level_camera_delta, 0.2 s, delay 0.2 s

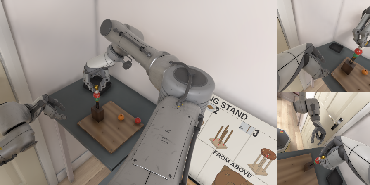R -103 553 627, -1 100 1, -100 0 -5, 7, tips 17 39 133, 26 62 135, 7 63 135, -11 46 60. L -229 647 573, 61 75 27, 40 0 -92, 15, tips 15 -29 135, 17 -72 135, 7 -47 80, -11 -44 71. Base. Camera 737, 7 67 74, 99 -10 0

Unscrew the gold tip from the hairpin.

R500500499499497499503t500499500i500502500m501502500r500499501 L499500500t500500500i500500500m500500501r500500500 B500500500
